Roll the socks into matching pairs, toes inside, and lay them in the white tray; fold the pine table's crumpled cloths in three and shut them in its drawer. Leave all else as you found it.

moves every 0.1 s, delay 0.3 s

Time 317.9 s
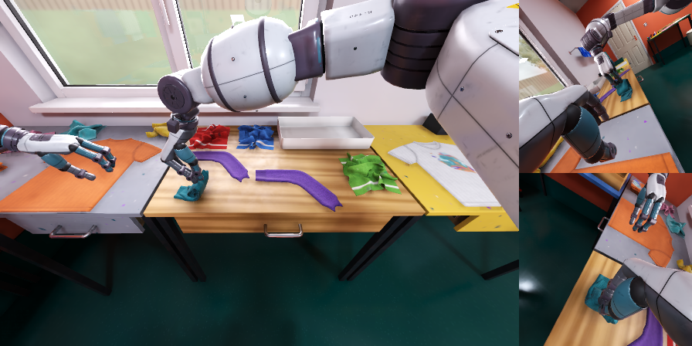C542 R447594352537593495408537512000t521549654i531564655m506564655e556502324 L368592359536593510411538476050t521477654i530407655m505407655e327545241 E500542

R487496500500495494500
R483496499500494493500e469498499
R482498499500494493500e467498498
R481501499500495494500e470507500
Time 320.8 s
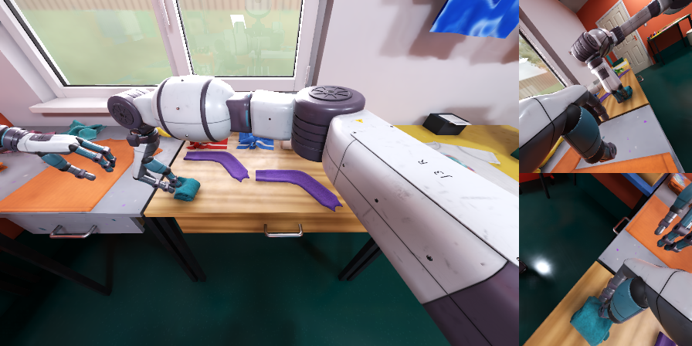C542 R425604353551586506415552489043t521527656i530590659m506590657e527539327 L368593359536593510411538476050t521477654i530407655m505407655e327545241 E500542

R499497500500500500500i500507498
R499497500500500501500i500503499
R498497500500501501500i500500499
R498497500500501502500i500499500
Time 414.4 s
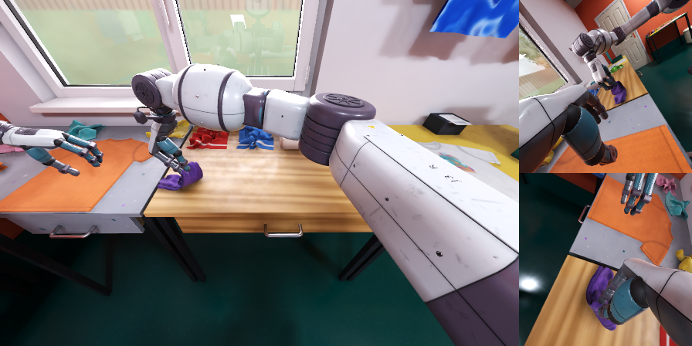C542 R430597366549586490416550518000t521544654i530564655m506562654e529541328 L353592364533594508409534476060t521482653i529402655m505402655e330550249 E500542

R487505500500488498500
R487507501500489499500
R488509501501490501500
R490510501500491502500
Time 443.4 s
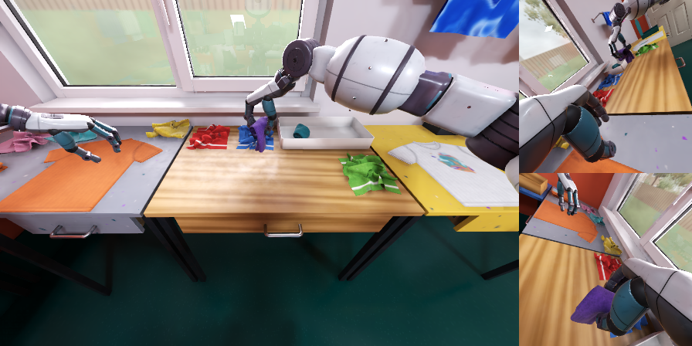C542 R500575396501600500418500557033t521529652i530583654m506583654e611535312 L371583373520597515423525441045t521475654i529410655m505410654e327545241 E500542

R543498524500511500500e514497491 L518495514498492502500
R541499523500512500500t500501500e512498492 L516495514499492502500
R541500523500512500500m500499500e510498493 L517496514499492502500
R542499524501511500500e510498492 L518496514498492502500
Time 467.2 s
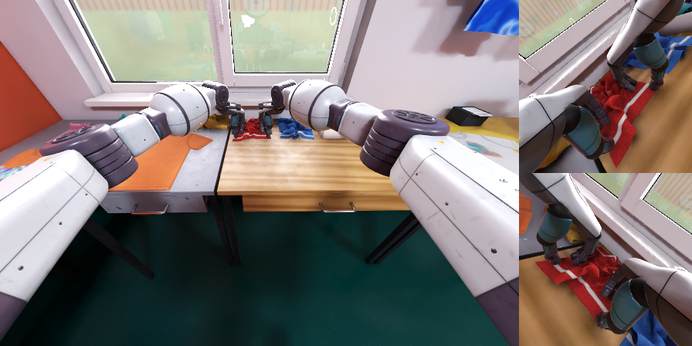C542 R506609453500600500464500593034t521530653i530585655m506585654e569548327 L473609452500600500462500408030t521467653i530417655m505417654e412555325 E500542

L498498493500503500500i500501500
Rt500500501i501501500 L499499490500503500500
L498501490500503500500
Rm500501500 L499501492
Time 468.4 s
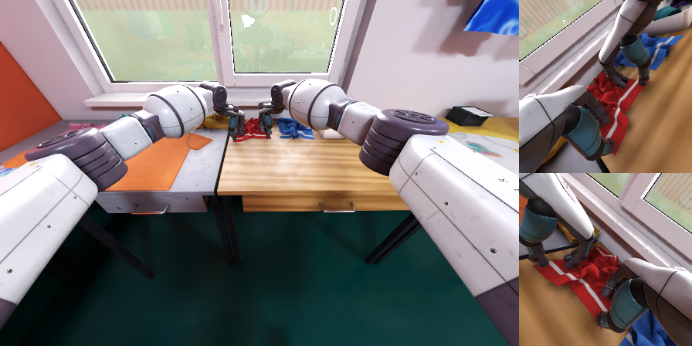C542 R506609453500600500464500593034t521531654i530585655m506585654e569548327 L473609446499600499457499410032t521468653i530416655m506416654e406556324 E500542

Rt500498499
L500504501
hold
L500504500m501499501
Rt501503500i500497500m500499500 L500505500
Rt501511498i500493498m500497499 Li499500499
Rt502518496i500488497m500495498
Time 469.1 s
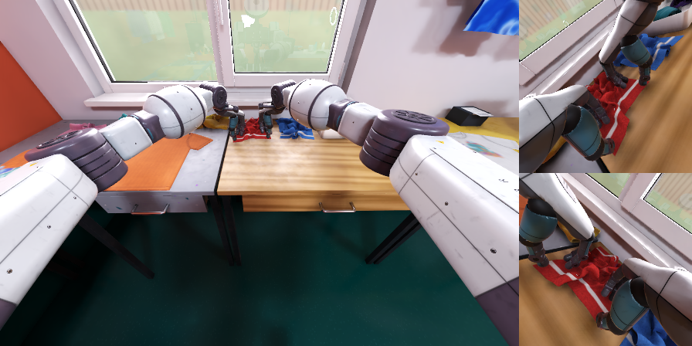C542 R506609453500600500464500593035t521530652i530585654m506585654e569548327 L473609446499600500457499410032t521468653i530416655m506416654e406556323 E500542

Rt501515497m500495499
Rt500505500i500497500
Rt499497502i500502501m500499501 Lt500497499m499500500
Rt499494502 Lt501492499i501503500m500502500
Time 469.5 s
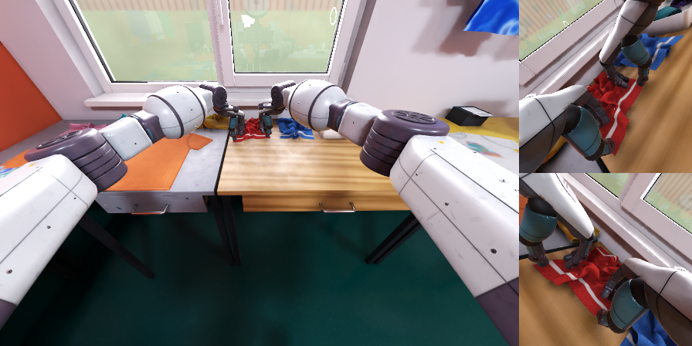C542 R506609453500600500464500593020t522539651i530578653m506582653e569549327 L473609446499600500457499410032t521468653i529416654m506416654e406557323 E500542

Ri500502501m500499501 Lt501487497i500507499m500504499
Rt500499500i500499500 Lt501486497i500509498m500504499
R500503500t500506499i500494499m500496500 Lt501489497i500508498m500504499
Rt501510497i499492498m500496499 Lt500493498i500505499m500504500
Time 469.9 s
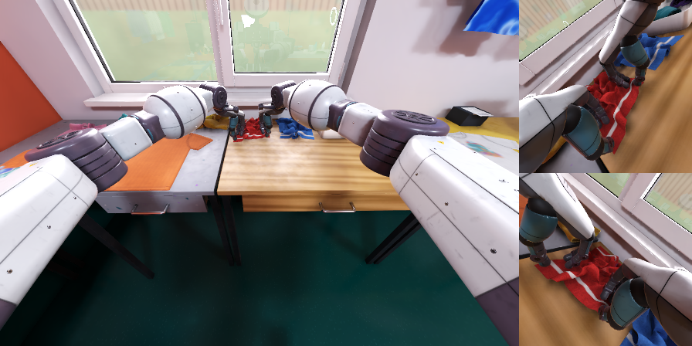C542 R506609453500600500464500593014t522543651i530576653m506579653e569549327 L473609446499600500457499410025t522463652i530418654m506418654e406557323 E500542

Rt501510497i499493498m500496499 Lt500496499i500503500
R500503500t501507498i500495499m500497500 L500504500t500497500i500503500m500503500
R500503500 Lt500497500m500503500
Rm500498500 Lt500497500i500503499m500503500
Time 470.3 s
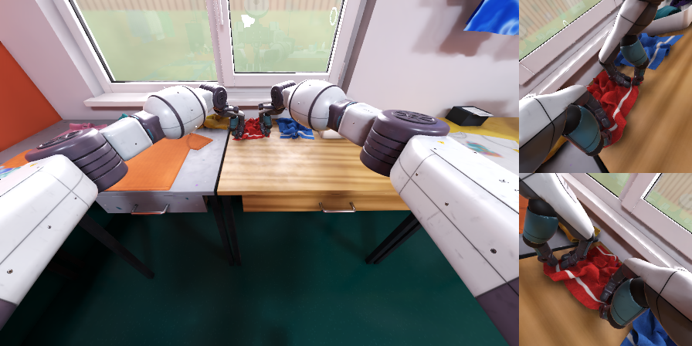C542 R506610452500600500464500593002t523549649i529570652m506575652e569549327 L473610446499600499457499410005t523450649i529427652m506424652e406557323 E500542

Rt500506499i500495499m500497500 L499505500t500496499i500503499m500503500
Lt500496499i500504499m500503500
R500504501t500507499i500494499 Lm500503500
Rt500508498i500493498m500497500 Lt500496499i500504499
Li500505499m500502500
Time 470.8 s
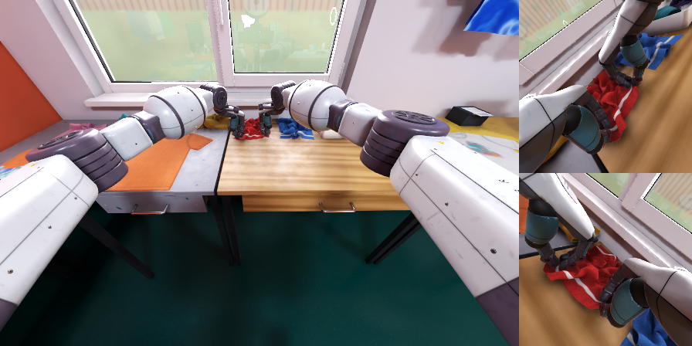C542 R506610453500600500464500593000t523550650i530570653m506572653e569549327 L473610446499600500457499410000t523448649i530428652m506427652e406557323 E500542

Rt500509497i499492498m500497500 Lt500495499m500502500
R500504500 Li500505499
Ri499491497m500498499 Li500505499m500502500
Rt501510497i500491497m500498499 Lt500494498i500506498m500503500
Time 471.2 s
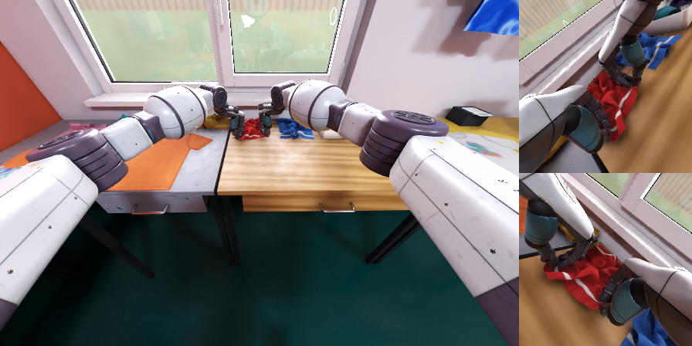C542 R506610453500600500464500593000t523550651i530569653m506568653e569549327 L473610446499600500457499410000t523447649i530430652m506429652e406557324 E500542

R501504501
hold
Rt501511497m500498500 Li500506498
Ri499490497 Lt501494498
Rt500511496
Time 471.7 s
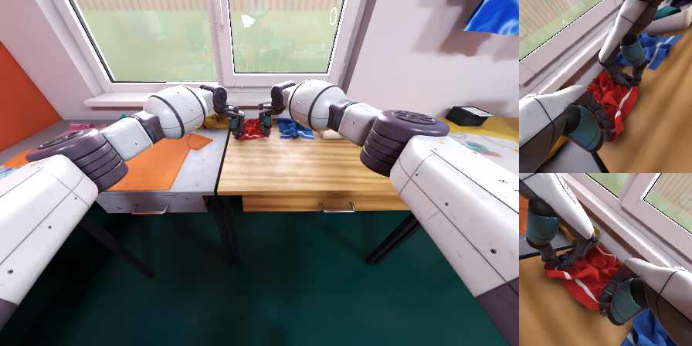C542 R506609453500600500464500593000t523551651i530569654m506567653e569549327 L473610446499600500457499410000t522447650i530430653m506431653e406557324 E500542

Rt500512496i499489496m500497499
Ri500489496 Lm500502499
hold
Ri500488496
R500504500 Lm500501500
hold
Rt501513495m501497499
Lt501494498i499507498
hold
Rm500497499 Lt501493498m500501500
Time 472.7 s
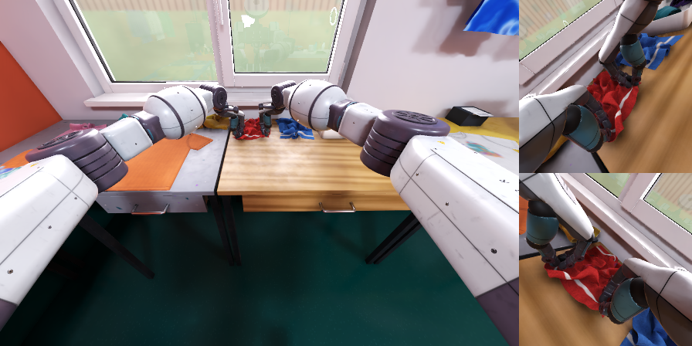C542 R506609453500600500464500593000t523550652i530569655m506566653e569549327 L473610446499600499457499410000t522447650i530430653m506432652e406557324 E500542

R500502501 L499504501
R500499501 L499501501m500502500
R500494501500499500500 L499495500t501494498i500506498
R500487500 L499488500
R501482499 L500482499
R500480497 L501481497t502493498i500507498m500501500
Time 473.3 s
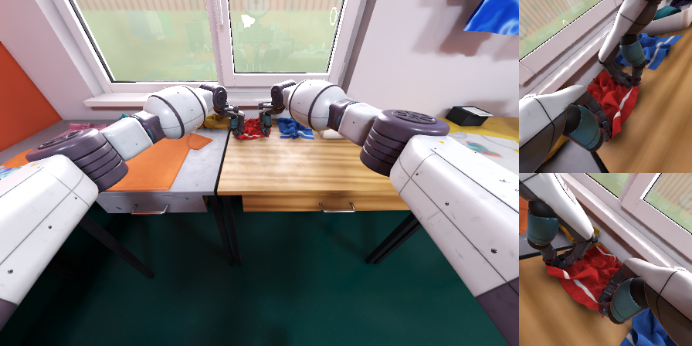C542 R506609452500600500464500593000t523550652i530569655m506566653e570548327 L473609446499600499457499410000t522445650i529432653m506433652e406556323 E500542

R500483497 L500483497
R500488498 L500488498
R500493499 L500493499t500507503i500498501m500499501
Lt500505503i500501501m500502501
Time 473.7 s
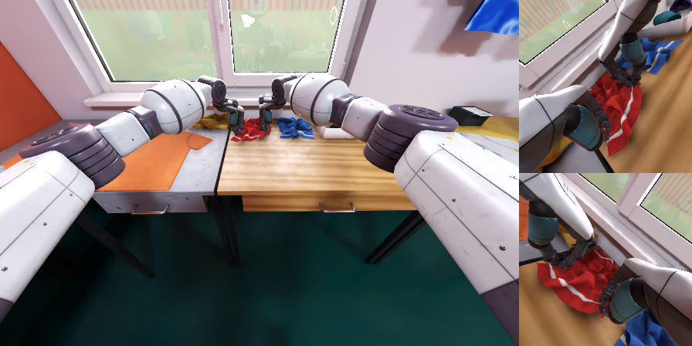C542 R506602452500600500463500593000t523551652i530569655m506565653e572545327 L473603445499600499457499410000t521445650i530432653m506434653e404553323 E500542

Lm500502502
R500500500 L500500500t500499501i500504500m500502501
Lt501500500i500501500m500499500
Lt501492497i499505498m500502498
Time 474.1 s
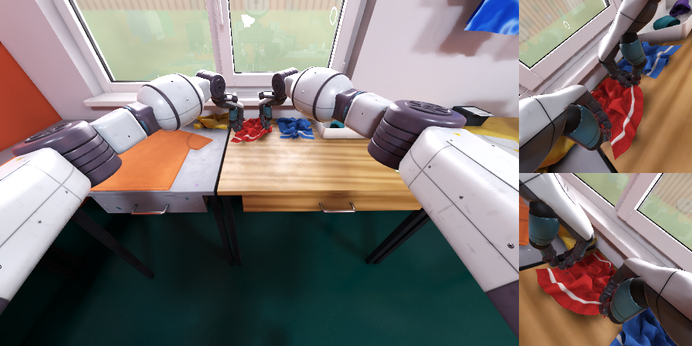C542 R506599451500600500463500593000t523551652i530569655m506565653e572544327 L473600445499600499457499410000t521450653i530431654m506434654e404553323 E500542

Lt502485495i499509497m500505498
Lt501487496m500504499
L500501500501501499500t501501499i500498499m500493501
L499501500502501499500t500519501i500487500m500482501
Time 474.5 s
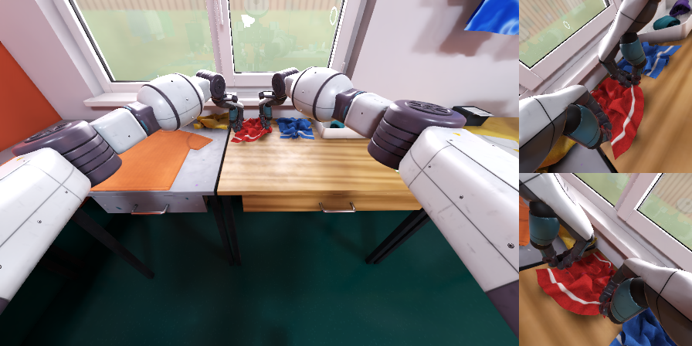C542 R506599451500600500463500593000t523551652i530569655m506565653e572544327 L473600445499600499457499410000t521447652i530433654m506437653e404553323 E500542

Lt501523501i500480501m499477501
L499501500501501499500t500523501i500481501m500484500
L500502500502501499500m500489500
L499503501m501495500
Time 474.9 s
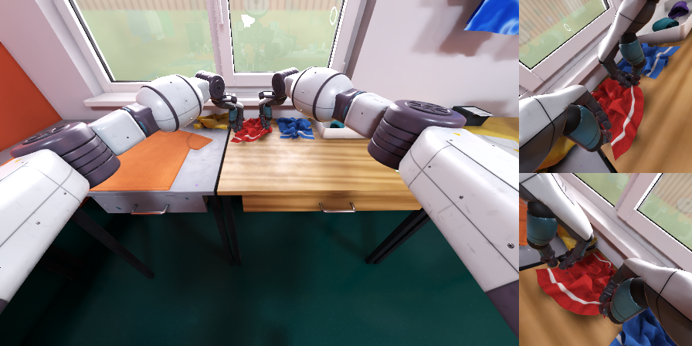C542 R506599451500600500463500593000t523551652i530569655m506565653e572544327 L473600445500600501456501410019t522461653i530422655m505421654e403553323 E500542

L499503501501501499500
L500503500
L500504500
L500503500501500500500
